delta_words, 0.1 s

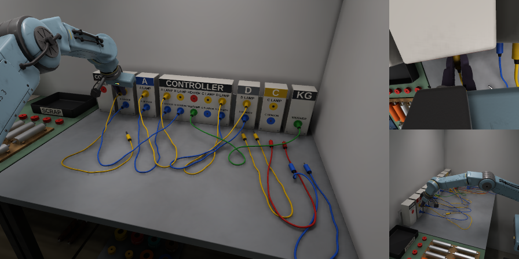R -281 310 887, 7 87 49, 97 6 -24, 11. Base. Camera 1238, 1 47 88, 100 -1 0

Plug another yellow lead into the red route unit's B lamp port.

R right 2 away 11 tipaway 1 close 11 B500500500
